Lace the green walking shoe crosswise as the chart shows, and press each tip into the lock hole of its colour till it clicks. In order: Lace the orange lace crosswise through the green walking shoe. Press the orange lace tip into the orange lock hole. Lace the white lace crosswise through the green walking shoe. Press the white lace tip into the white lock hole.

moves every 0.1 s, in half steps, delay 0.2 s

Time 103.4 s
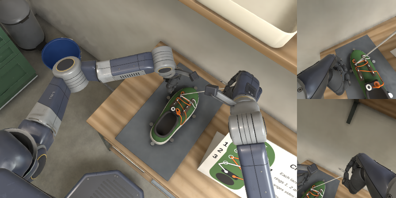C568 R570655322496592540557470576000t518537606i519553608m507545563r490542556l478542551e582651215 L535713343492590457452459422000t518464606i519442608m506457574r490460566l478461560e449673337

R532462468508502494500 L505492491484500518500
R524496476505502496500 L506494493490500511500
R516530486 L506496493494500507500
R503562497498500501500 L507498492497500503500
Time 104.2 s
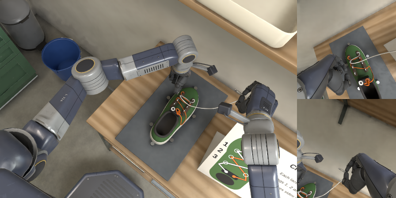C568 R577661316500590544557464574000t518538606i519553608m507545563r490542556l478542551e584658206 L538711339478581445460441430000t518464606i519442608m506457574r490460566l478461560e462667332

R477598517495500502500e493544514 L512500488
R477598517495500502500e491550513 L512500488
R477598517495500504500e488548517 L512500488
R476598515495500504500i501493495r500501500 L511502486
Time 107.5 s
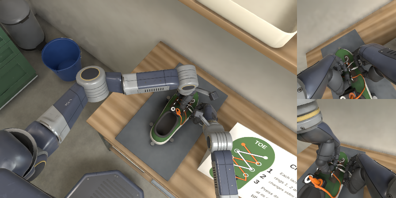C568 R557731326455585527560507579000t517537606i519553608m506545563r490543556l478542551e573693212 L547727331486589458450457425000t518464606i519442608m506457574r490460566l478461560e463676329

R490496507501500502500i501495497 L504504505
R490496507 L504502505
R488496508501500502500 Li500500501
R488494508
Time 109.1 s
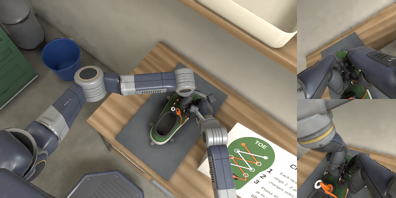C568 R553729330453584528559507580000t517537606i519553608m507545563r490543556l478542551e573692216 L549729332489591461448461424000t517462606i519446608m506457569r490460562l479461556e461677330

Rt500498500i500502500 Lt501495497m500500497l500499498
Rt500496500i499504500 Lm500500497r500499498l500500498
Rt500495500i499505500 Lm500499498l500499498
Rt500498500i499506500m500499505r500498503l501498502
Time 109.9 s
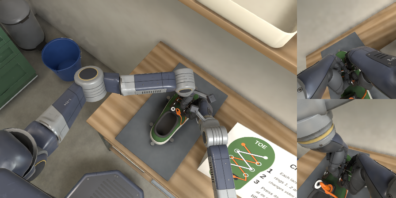C568 R553729330453584528559507580004t517533606i518561608m507544568r490542559l478541553e573692216 L549729332489591461448461424000t517462606i519446608m506456564r490459557l479459551e461677330

Rr500500502l500500502
Rm500500502r500500502 L497498499
R499496498 L496496500
R500492496r500500502l500500502 L495496502
R502486495 L492494506
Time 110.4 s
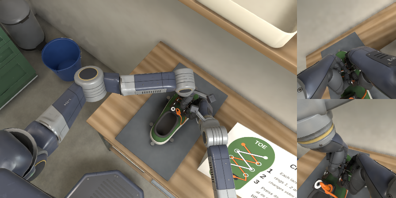C568 R553729330453584528559507580004t517533606i518561608m507543573r490541564l478539557e573692216 L549729332489591461448461424000t517462606i519446608m506455563r490458556l478458551e461677330

R504482494l501500501 L488492508503500501500t501496498r500499500
R504480494e508486499 L488490508506500504500t501497499i501503499m500501502r500500501l500500501
R504478494 L490490507507498506500m500501503r500500502l500501502
R504482494 L493490503505498506500t500497499m500501504r500501503
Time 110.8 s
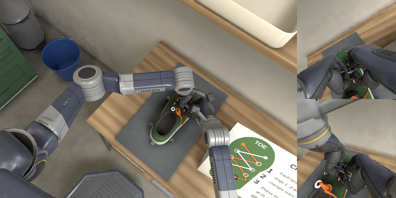C568 R554727329453584528560507580004t517533606i518561608m507544574r490541566l478539559e573692215 L547728333489592462448462424000t517462606i519446608m506455563r490458556l478458551e460677331

R503486497 L496494500504500505500i500503498l501501502
R501492497 L497496499
Lt500496498i500504498
L497498499i501504497m500500499r500500499l500500499
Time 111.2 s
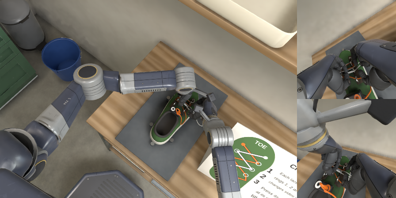C568 R555723328453584528559507580004t517533606i518561608m507544574r490541566l479540559e575689215 L546726334485593466450463422000t517462607i519447609m506456567r490459559l478460554e461675331

Lt501495497i501505497r500499498l500499499
Lm500500498l500499498
Lm500499498r500499498
R497498499503500501500 L497498499m500499498r500499498
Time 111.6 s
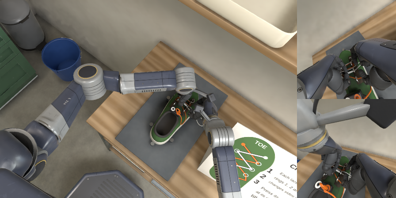C568 R555723328453584528559507580004t517533606i518561608m507544574r490541566l479540559e575689215 L546726335485593466450463422000t517462607i519447608m506456566r490458559l478459553e461675331

R497498499503500503500 L495494498l500500499
R499496498505500506500 L491490500
R501496497509500509500 L490484502
R499498498508500512500 L487482506
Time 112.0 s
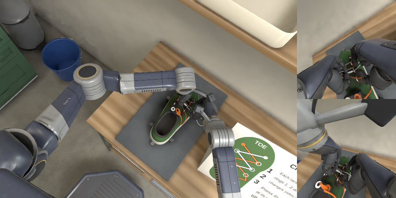C568 R555723328452582529559507580004t517533606i518561608m507544574r490541566l479540559e574691213 L546725334485593466450463422000t517462607i519447608m506455564r490457556l478459551e460675331

R497498499506500513500 L485482507501500497500i501504497m500500499
R495496502501498513500 L484486507500500489500t501497498i501503498m500501501r500500501l501500501
R491494509494496511500 L484490509496500477500m500501502r500501502l501500502
R488492512484494509500 L486494508495500469500t500498499m500501503r500501503l501501502
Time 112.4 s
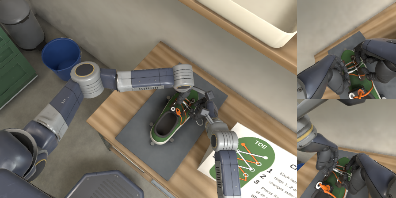C568 R555722328444576533559508581004t517533606i518561608m507544574r490541566l479540559e573693212 L543722336487593466449464422000t517462607i519447608m506455563r490457556l478459551e456675333

R484492514479494507500 L488496508495500465500m500500503l500501502e432536511
R485492516477494508500 L488496508500500465500
R485492516475494507500e503458556 L488494508501500469500
R485492516473494503500e499452562 L490494507507502473500
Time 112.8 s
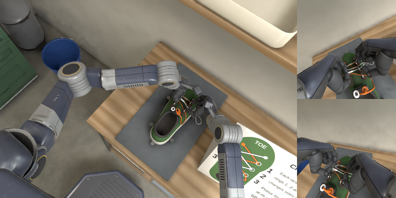C568 R552721331438575521554522581004t517533606i518561608m507544574r490541566l479540559e574688221 L542721338508593464442475423000t518462606i519447608m506456567r490458559l478460554e442683336

R485492516468494501500 L492494506514502478500
R483492516464494499500 L492494506517500484500
R481490517464494499500 L492494506518500485500
R483492516471494498500 L493494503517500488500
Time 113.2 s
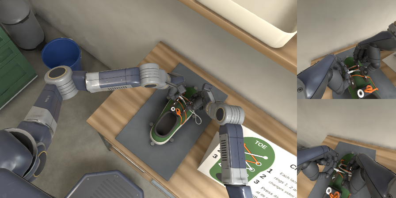C568 R549720333435576504550539577004t517533606i518561608m507544574r490541566l479540559e574680232 L541720339524592469438490422000t518462606i519447608m506456567r490458559l478460554e434688335

R487492510478496499500 L494494501514500492500
R493494503487498499500 L496496500509500496500
hold
hold
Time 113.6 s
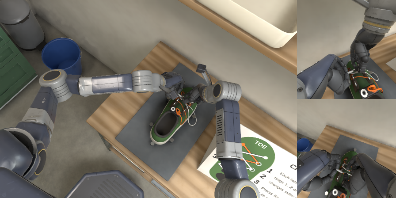C568 R546718336436575484547556568004t517533606i518561608m507544574r490541566l479540559e567671246 L540719341532593480438505422000t518462606i519447608m506456567r490458559l478460554e429691333

hold
hold
hold
R494500501496502495500
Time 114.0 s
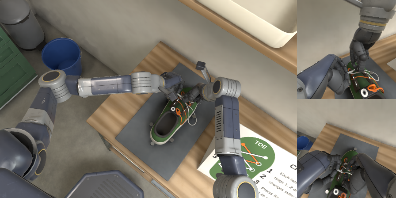C568 R546718336436574482547557567004t517533606i518561608m507544574r490541566l479540559e566670248 L540719341533593482438507422000t518462606i519447608m506456567r490458559l478460554e429691333

R489500500494506492500
R483500501491506491500
R481500502491506489500t500504500i500496500
R486500502494506492500t500505500i500495500
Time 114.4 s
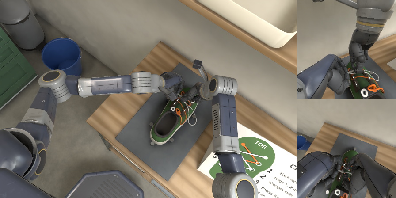C568 R544719337439577481552557563004t517533606i518561608m507544574r490541566l479540559e565669250 L539719341533593482438506422000t518462606i519447608m506456567r490458559l478460554e429691333

R492500501i500495500
R497500499i501495500
Rt501496500i501495500
Rt500497499i500499499
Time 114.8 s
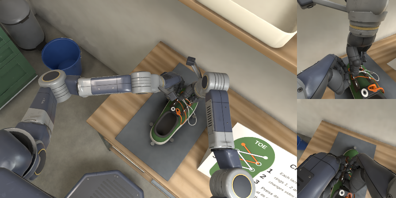C568 R542719338441578480556557560000t517537607i519556608m507544574r490541566l479540559e564668252 L539719341533593482438506422000t517462607i519447608m506456567r490458559l478460554e429691333

Rt500501498i500498498m500500499r500500498l500500499
Rt500504498i500498498m500500497r500500497l500500497
Rt501505498i501496498r500500497
Rt501503500m500500497r500500497l501500498
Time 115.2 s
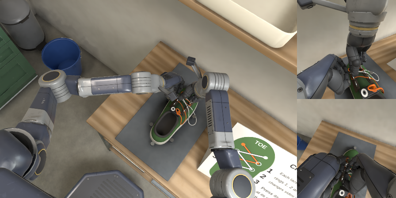C568 R542719338441578480556557560000t517536605i519553607m507544573r490541565l479540558e564668252 L539719341533593482438506422000t517462607i519447608m506456567r490458559l478460554e429691333

Rt501503499m500500497r500500497l501501498
Rt500504499m500500497r500500497l501501498
Ri500496498m500500497r500500497l500500498
Rm500500497r500500497l500500498 Li500502499m500500501r500501501
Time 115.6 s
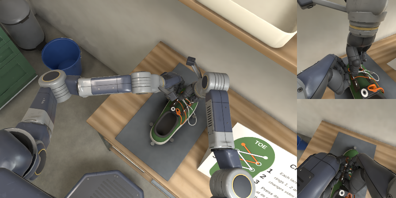C568 R542719337441578480556557560000t518537605i519553607m507544569r490541561l479540555e564668252 L539719341533593482438506422000t517462607i519447608m506456567r490458559l478460554e429691333

Lt500499500i500501500r500500501
Rm500500497r500501497l500501498 Lt500501500i500499500m500500499r500499500
Lt500502500i500498500m500500499r500499499
Lt500504500i500496500
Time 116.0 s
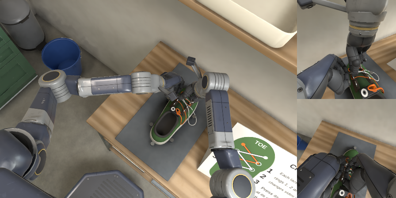C568 R542719337441578480556557560000t517537606i519553608m507544566r490541558l479541552e564668252 L539719341533593482438506422000t517462607i519447608m506456568r490458560l478460554e429691333

Rm500501498r500501499l500501499 Lt500505500i500495500
Li499494500m500500503r500501503l500500502
Lt500501500m500501505r500502503
Lm500500505r500501504
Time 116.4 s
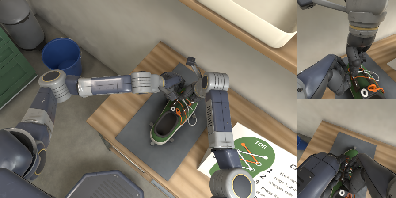C568 R542719337441578480556557560000t517537606i519553608m507545563r490542556l478542551e564668252 L539719341533593482438506422003t517467607i519442608m506456567r490458559l478460554e429691333

Lm500500504r500501503l500500502
hold
R502498495 L497498499r500500502
R506498493500498500500 L495498502m500500501l501500501
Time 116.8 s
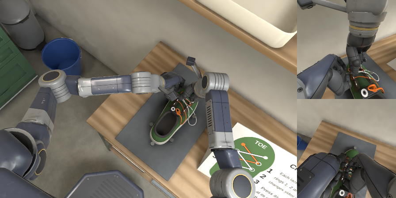C568 R542719337441578480556557560000t517537606i519553608m507545563r490542556l478542551e564668252 L539719341533593482438506422005t517467607i518439608m506456573r490460564l478460557e429691333

R508498488497494499500 L487498501498498496500
R510498484496490495500 L484500498499494492500r500500501l500500501
R509500485494484492500 L481506491497492488500l500501501
R508502483491478489500 L482512484493490485500
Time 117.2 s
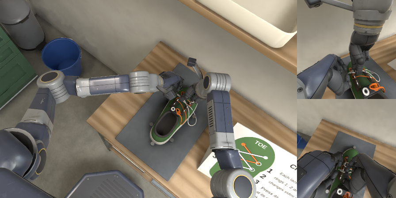C568 R544719336442578477554558561000t517537606i519553608m507545563r490542556l478542551e564668252 L538718342535592481439507421005t517467607i518439608m506456574r490459566l479460558e427692333

R506504484490474487500 L480512480492488482500e469542470
R504506485490472487500e481484522 L480512480494486481500e468544464
R504508485491476489500e484486518 L485514481494488483500e475542463
R501508487492480493500 L490516483496492486500
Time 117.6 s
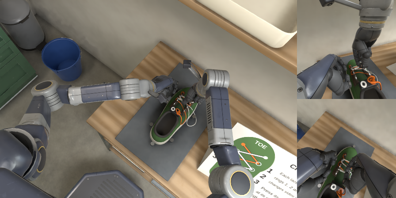C568 R546720332456581461547558567000t517537606i519553608m507545563r490542556l478542551e562665255 L534721339549585481448511415005t517467607i518439608m506456574r490460566l478461559e419703325

R499512487496488495500 L496518486497494493500
R497514488498494496500 L500516491
R498512490 L502514495
R497508493500500500500 L503510497
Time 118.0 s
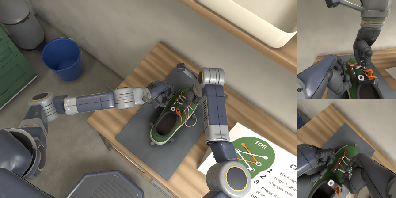C568 R546722330464581454542558569000t517537606i519553608m507545563r490542556l478542551e560664256 L533724336555581481453512412005t517467607i518439608m506456574r490460566l478461559e416708320

L501504497
hold
hold
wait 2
L501498497
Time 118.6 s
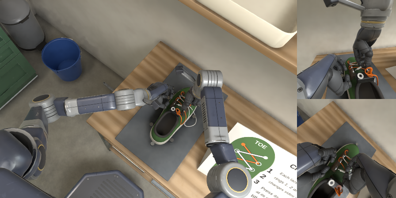C568 R546724329464581454542558569000t517537606i519553608m507545563r490542556l478542551e561665255 L533726336555581481453512412005t517467607i518439608m506456574r490460566l478461559e416710319

hold
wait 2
R497500499499502498500 L501500497495502502500
R497500497498502496500 L504500498489504505500
R495500498498506495500 L505500498483504510500
